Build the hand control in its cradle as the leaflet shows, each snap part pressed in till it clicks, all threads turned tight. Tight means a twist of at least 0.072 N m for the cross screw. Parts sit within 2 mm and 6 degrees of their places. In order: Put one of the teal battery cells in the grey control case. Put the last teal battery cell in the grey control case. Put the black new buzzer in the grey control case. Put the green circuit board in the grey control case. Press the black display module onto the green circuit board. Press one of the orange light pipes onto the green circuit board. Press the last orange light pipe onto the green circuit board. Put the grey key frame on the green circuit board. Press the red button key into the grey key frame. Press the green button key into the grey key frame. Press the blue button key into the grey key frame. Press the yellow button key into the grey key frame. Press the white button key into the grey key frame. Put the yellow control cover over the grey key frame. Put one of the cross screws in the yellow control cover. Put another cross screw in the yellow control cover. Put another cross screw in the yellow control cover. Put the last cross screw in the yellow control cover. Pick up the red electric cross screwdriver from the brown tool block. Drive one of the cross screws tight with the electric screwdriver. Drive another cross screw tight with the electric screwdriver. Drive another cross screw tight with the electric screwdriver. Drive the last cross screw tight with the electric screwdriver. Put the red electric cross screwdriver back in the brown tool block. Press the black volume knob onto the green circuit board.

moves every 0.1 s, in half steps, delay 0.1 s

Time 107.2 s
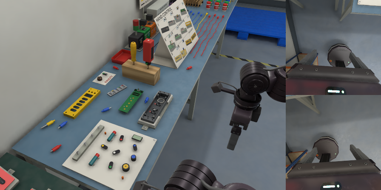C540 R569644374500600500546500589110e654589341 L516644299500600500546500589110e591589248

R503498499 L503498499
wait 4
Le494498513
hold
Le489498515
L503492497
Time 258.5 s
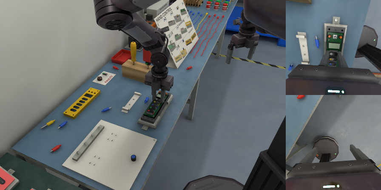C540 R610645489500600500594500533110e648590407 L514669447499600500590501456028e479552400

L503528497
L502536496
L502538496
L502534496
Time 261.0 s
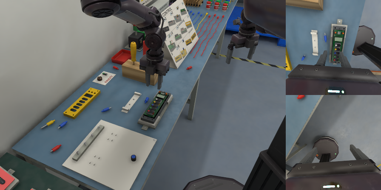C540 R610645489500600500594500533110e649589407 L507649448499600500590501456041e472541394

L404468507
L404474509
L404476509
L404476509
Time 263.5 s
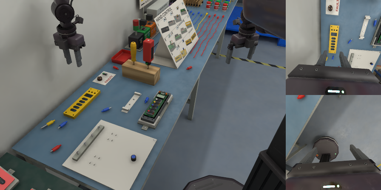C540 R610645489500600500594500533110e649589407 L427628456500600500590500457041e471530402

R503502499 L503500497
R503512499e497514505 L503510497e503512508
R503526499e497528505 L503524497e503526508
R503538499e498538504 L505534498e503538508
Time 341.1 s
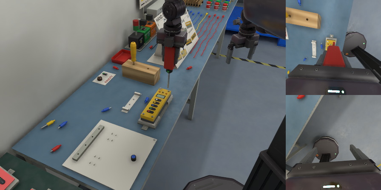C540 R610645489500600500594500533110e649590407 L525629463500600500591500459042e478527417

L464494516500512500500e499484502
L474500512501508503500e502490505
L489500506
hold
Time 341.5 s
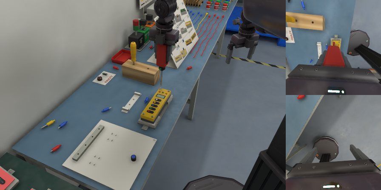C540 R609645489500600500594500533110e649589407 L518629467499600500588501453042e477524416

L503498497500500500500
hold
hold
L503508499
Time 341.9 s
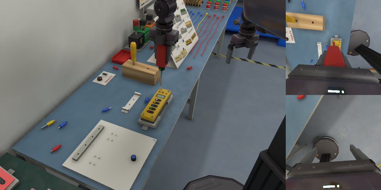C540 R610645489500600500594500533110e649589407 L518629466499600500588500452042e477524416

L503518499
L503520499
L503518499
L502512496
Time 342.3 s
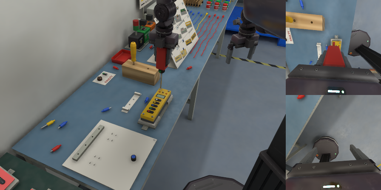C540 R610645489500600500594500533110e649589407 L518632467499600500588500452042e477526417

L502512496
L500514496501500498500
hold
hold
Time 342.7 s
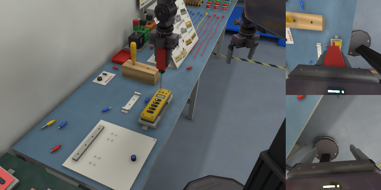C540 R610645489500600500594500533110e649589407 L518633467499600500588501452042e478526418

hold
L502514496
hold
hold
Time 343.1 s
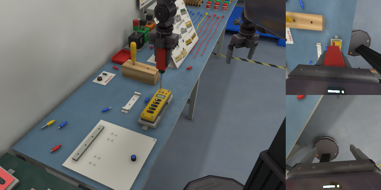C540 R610645489500600500594500533110e649589407 L518633467499600500588501452042e478526418

hold
hold
L502514496
hold
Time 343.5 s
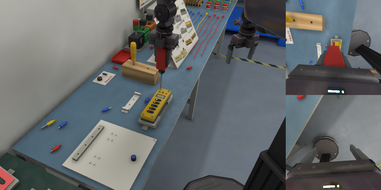C540 R610645489500600500594500533110e649589407 L518633467499600500588501452042e478527418

hold
hold
L500514496
hold
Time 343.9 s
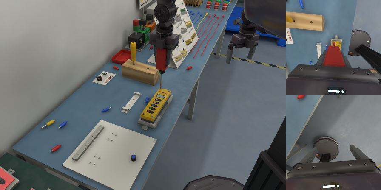C540 R610645489500600500594500533110e649589407 L518633467499600500588501452042e478527418

hold
L502514496
hold
hold
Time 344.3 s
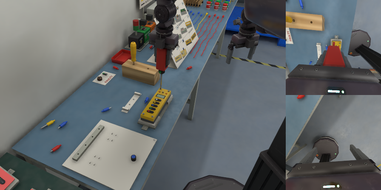C540 R610645489500600500594500533110e649589407 L518633467499600500588500452042e478527418

hold
hold
hold
hold
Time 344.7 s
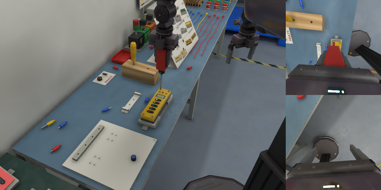C540 R610645489500600500594500533110e649589407 L518633467499600500588501453042e478527418

hold
hold
hold
hold
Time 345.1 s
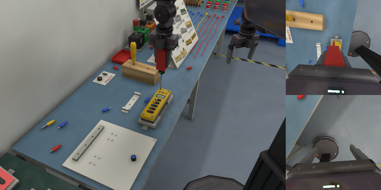C540 R610645489500600500594500533110e649589407 L518633467499600500589501454042e478527417

hold
L502504496
L502500496
L502498496501496498500
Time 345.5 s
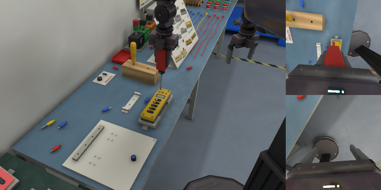C540 R610645489500600500594500533110e649589407 L518633467499600500589501454042e478527417

L502496496501488498500
L502490496500488500500
L503482497500492500500
L503472499
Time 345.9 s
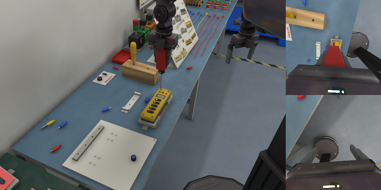C540 R610645489500600500594500533110e649589407 L518632467500600500592500461042e477527416

L500464504
L492454527500502500500
L482450549500504500500e512472526
L474458572500506500500e521474536
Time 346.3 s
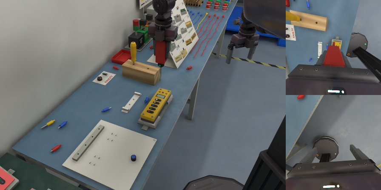C540 R610645489500600500594500533110e649589407 L517624471500600500592500460042e477524416

L470472585499506502500e535486549
L468482589499506502500e542492552
L468490589502506501500e547496555
L471498583502508501500
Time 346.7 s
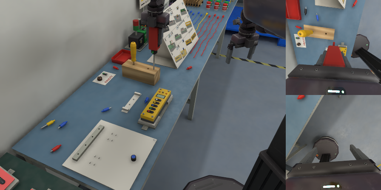C540 R610645489500600500594500533110e649589407 L509620489500600499590499456042e483520426

L474506572502506501500
L483518541
L493522515502502501500
L499514502
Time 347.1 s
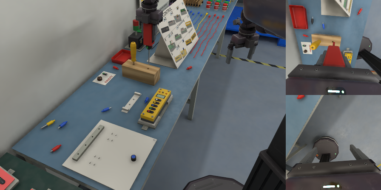C540 R610645489500600500594500533110e649589407 L505623503500600499588500453042e493522435

hold
hold
hold
hold
hold
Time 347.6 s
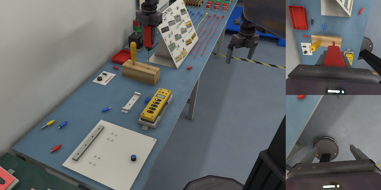C540 R610645489500600500594500533110e649589407 L504624503500600500588500452042e494523436

hold
L501496494
hold
hold
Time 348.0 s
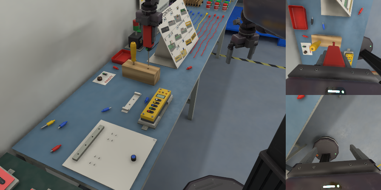C540 R610645489500600500594500533110e649589407 L504624503500600500588500452042e494523436

hold
L502506496
L500518496
L498528495
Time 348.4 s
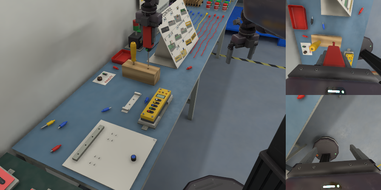C540 R610645489500600500594500533110e649589407 L504626503500600500588500452042e494524436

L500532496
L502542496
L502550496
L502548496
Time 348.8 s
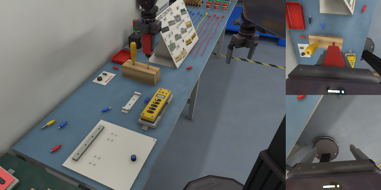C540 R610645489500600500594500533110e649589407 L504635503500600500588500452042e496529436

L502540496
L502528496
L502516496
L502504496
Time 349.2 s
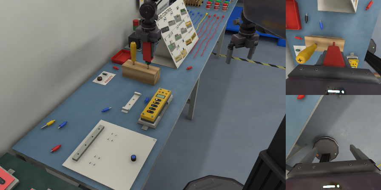C540 R610645489500600500594500533110e649589407 L504644503500600500588500452042e501535438

hold
L500496496
hold
L500498496500500500523
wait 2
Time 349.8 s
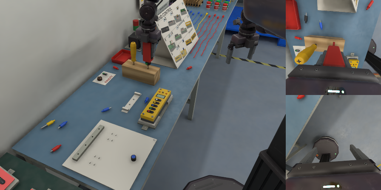C540 R610645489500600500594500533110e649589407 L504644503500600500588500452042e502536438

hold
hold
hold
L502496496
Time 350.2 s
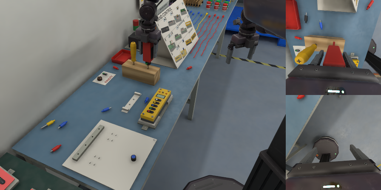C540 R610645489500600500594500533110e649589407 L504644503500600500588500452065e502536438

L502482496
L502464496
L502448496
L502440496e481464498
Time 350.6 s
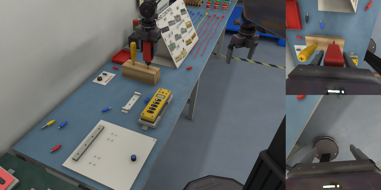C540 R610645489500600500594500533110e649589407 L504640503500600500588500452065e500533438

L502434496e483458499
L502434496
L503434497
L496436494
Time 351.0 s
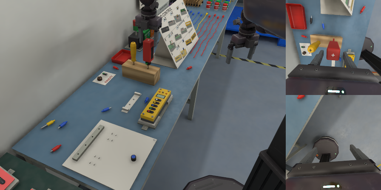C540 R610645489500600500594500533110e649589407 L504627503500600500588500452065e494525436

L472440479
L450448460
L430468441
L425486428500498500500
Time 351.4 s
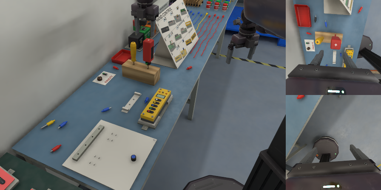C540 R610645489500600500594500533110e649589407 L498614498500600500588500452065e487518430

L438496414e444488430
L460498405e447488423
L480500394e453492415
L495498392
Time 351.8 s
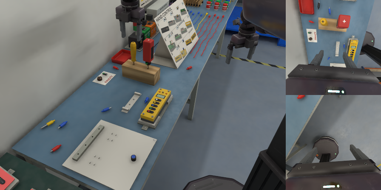C540 R609645489500600500594500533110e649589407 L484613481500600500588500453065e474515412

L504498392498498499500
L506500391
L508500391
L510498392
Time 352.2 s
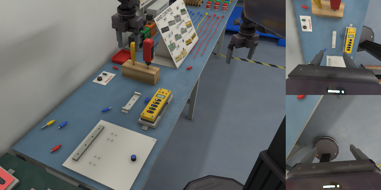C540 R610645489500600500594500533110e649589407 L484613454500600500589500454065e465515385

L510498392499498502500
L510498392
L510498392
L508500391e524508390
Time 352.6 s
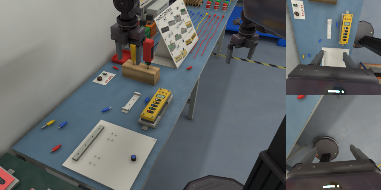C540 R609645489500600500594500533110e649589407 L485613433499600500589501455065e465515368

L510500392e537510387
L510498392500498500500e549508384
L510498392e562502383
L510502392498498499500e571486394
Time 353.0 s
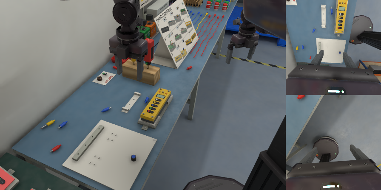C540 R609645489500600500594500533110e648589407 L486612409499600500589501455065e473517342

L509506394e578476408
L507518398e579472420
L508546411e563482443
L506572434e531494475
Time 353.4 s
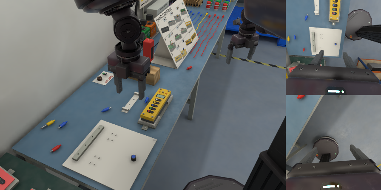C540 R610645489500600500594500533110e648589407 L488615386500600500590500456065e490513320

L504592462e489506510
L500602485e443506548
L500604496e412502587
L500604500e402508618
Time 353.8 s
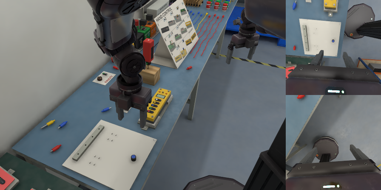C540 R610645489500600500594500533110e648589407 L488634376500600499590500456065e488513322

L502598501e412522634
L503588499e435536631
L504566500e463538595
L504542502e485530557
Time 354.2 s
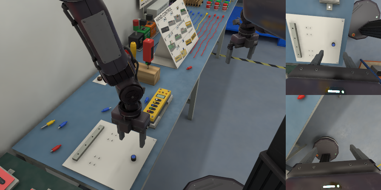C540 R609645489500600500594500533110e648589407 L488657376500600499590500456065e470518350

L504520500e495518524
hold
hold
hold
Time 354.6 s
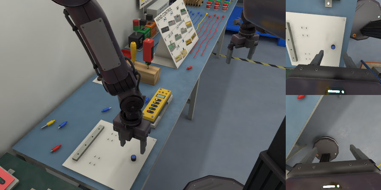C540 R610645489500600500594500533110e649590407 L488663376500600499590500456065e468522357

hold
hold
L502498501
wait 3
L502510501500500500467
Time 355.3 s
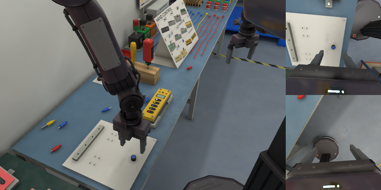C540 R610645489500600500594500533110e648590407 L488663377500600500590500456065e468522357

L502522501
L502536501e498534532
L502548501e501542531
L503546497e504544526
